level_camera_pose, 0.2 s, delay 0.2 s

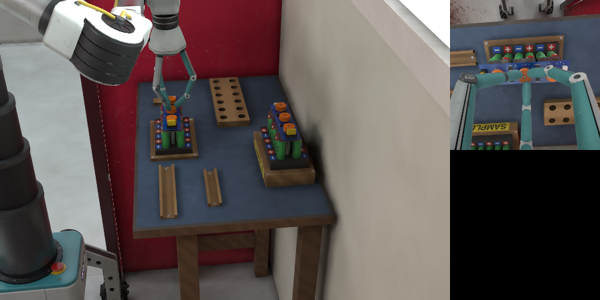R -135 701 1282, 0 100 0, 46 0 89, 12, tips 0 -12 198, 12 4 198, -9 9 198. Camera 804, 0 55 84, 100 1 0
R466675571500600500546500589012t500500500i500500500m500500500

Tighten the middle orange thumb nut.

R466676570500600500566500575000t500512496i481492493m515488492
